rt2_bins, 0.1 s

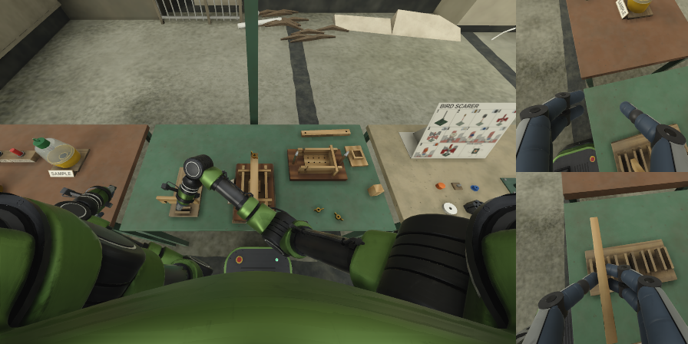R 350 325 160, 12 54 -83, 99 -9 8, 6, tips 0 -12 144, 12 11 147, -12 12 146. L 301 559 242, 16 51 -85, 95 -31 0, 50, tips 0 34 145, 12 -33 146, -12 -33 147. Base. Head 0 62. Camera 97 3 875, 47 0 -88, 0 -100 0

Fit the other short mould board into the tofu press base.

0 135 112 137 128 128 117 255 128 128 128 128 128 128 128 128 128 128 128 128 128 128 128 154 128 128 128 128 128 128 128 128 128 128 128 128 128 128
